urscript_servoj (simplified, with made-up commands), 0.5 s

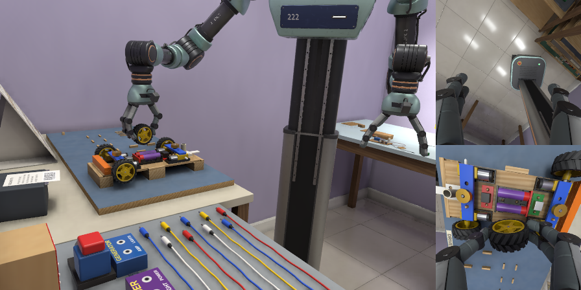R joints -2 43 97 43 -94 28, 409 -447 132, 0 -1 -100, 92 -40 0, 58, tips 0 -37 145, 12 38 146, -12 38 146. L joints -28 8 137 8 -108 96, 256 256 147, 0 0 -100, 0 -100 0, 126, tips 0 75 145, 12 -74 147, -12 -74 147. Torso joints 934. Base. Camera 1269 126 379, -90 -34 -27, -36 93 4
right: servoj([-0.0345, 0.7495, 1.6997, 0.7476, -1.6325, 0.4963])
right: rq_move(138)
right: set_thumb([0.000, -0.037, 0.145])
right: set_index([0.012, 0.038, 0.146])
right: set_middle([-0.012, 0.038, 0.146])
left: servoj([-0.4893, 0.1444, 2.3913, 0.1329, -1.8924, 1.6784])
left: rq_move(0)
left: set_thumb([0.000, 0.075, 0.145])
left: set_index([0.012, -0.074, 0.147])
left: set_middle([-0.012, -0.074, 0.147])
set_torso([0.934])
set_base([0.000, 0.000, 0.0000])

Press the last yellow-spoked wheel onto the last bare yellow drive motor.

right: servoj([-0.0284, 0.7459, 1.6902, 0.7453, -1.6330, 0.4901])
right: rq_move(168)
right: set_thumb([0.000, -0.005, 0.134])
right: set_index([0.012, 0.010, 0.140])
right: set_middle([-0.012, 0.011, 0.140])
left: servoj([-0.4822, 0.1316, 2.3874, 0.1204, -1.8977, 1.6676])
set_base([-0.021, 0.022, 0.0994])
